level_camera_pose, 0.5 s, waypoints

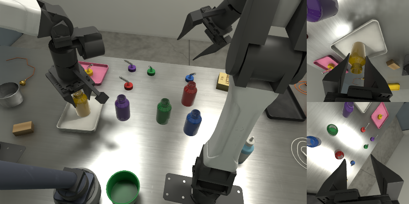R 112 310 489, -45 87 22, -62 -48 62, 70. L -200 463 411, -16 97 18, -72 1 -69, 45. Camera 527, 3 74 67, 100 -4 0
R528578372455587522438452562070 L450616353484597518428501431045

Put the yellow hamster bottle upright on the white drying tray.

L450615353484597518428500431072
